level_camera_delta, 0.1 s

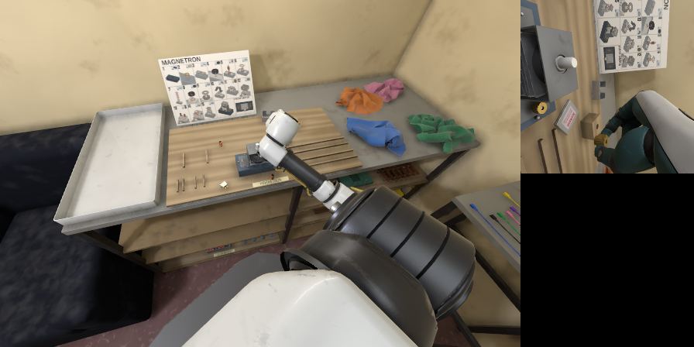R 91 509 572, 53 74 41, -62 0 79, 2, tips 15 35 124, 15 60 126, 7 45 63, -10 43 56, -22 42 50. Base. Head -41 53. Camera 677, 0 80 60, 100 0 0

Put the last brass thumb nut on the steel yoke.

R500500500500500500498t502516495i504482494m500500500r500500500l501499501 B486497565 E500500
